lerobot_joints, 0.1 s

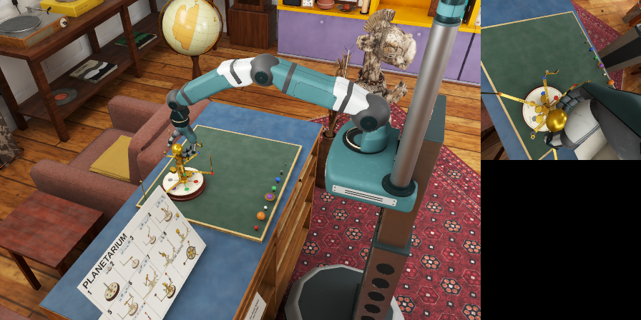R joints -4 66 56 58 164, 740 43 220, 56 21 -80, -75 -27 -60, 51, tips 16 13 125, 24 79 125, 6 80 125. Torso joints 863. Base. Camera 12 1090 1241, 31 -69 -66, -93 -37 -4
{"j1.pos": -4.1, "j2.pos": 66.3, "j3.pos": 56.1, "j4.pos": 57.7, "j5.pos": 163.9, "grip.pos": 53, "thumb_x.pos": 15.7, "thumb_y.pos": 13.4, "thumb_z.pos": 124.6, "index_x.pos": 24.0, "index_y.pos": 79.4, "index_z.pos": 125.3, "middle_x.pos": 6.2, "middle_y.pos": 79.8, "middle_z.pos": 125.5, "t1.pos": 862.8, "forward.pos": 0.0, "left.pos": 0.0, "turn_left.pos": 0.0}

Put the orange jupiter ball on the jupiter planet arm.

{"j1.pos": -3.9, "j2.pos": 63.6, "j3.pos": 59.5, "j4.pos": 57.0, "j5.pos": 164.1, "grip.pos": 53, "thumb_x.pos": 15.6, "thumb_y.pos": 13.5, "thumb_z.pos": 124.5, "index_x.pos": 23.5, "index_y.pos": 79.1, "index_z.pos": 125.3, "middle_x.pos": 6.1, "middle_y.pos": 80.2, "middle_z.pos": 125.4, "t1.pos": 862.8, "forward.pos": 0.0, "left.pos": 0.0, "turn_left.pos": 0.0}
